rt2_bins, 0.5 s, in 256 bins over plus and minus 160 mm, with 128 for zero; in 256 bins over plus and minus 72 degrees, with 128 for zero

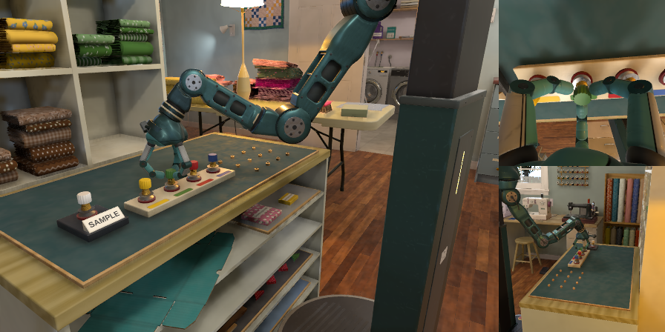R 376 389 841, 0 0 -100, -43 -90 0, 28, tips 0 -23 136, 19 11 136, -19 11 135. Base. Camera -338 844 1145, 66 -68 -32, -72 -69 -1

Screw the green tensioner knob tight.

0 129 128 187 127 128 134 160 128 118 133 138 134 133 119 134 134 128 128 128
